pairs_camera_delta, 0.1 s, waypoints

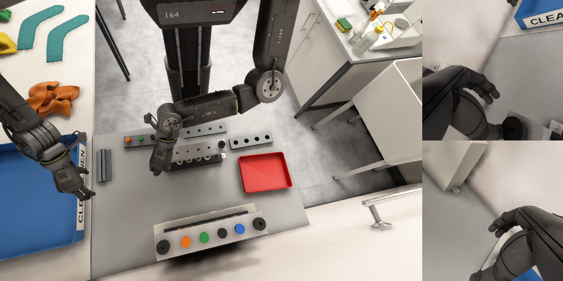R -390 136 600, -8 36 93, 37 88 -31, 62, tips 13 2 105, 20 77 106, 6 77 106, -8 34 55, -18 33 50. L -174 80 659, -7 36 93, 35 -86 36, 34, tips 5 -16 104, 20 -62 105, 5 -62 105, -8 -33 55, -18 -33 50. Base. Camera 829, 8 -36 -93

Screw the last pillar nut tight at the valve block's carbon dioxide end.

R: position x=-2 y=+0 z=+0 grip=+1 thumb thumb_x=+0 thumb_y=-1 thumb_z=+0 index index_x=+0 index_y=+0 index_z=+0 middle middle_x=+0 middle_y=+0 middle_z=+0 ring ring_x=+0 ring_y=+0 ring_z=+0 little little_x=+0 little_y=+0 little_z=+0 | L: position x=-13 y=-5 z=+1 rotation rx=+0.2 ry=+0.2 rz=+0.8 grip=-6 thumb thumb_x=+11 thumb_y=-6 thumb_z=+0 index index_x=+0 index_y=+0 index_z=+0 middle middle_x=+0 middle_y=+0 middle_z=+0 ring ring_x=+0 ring_y=+0 ring_z=+0 little little_x=-1 little_y=+0 little_z=+0 | base forward=+0 left=+0 turn_left=-0.1
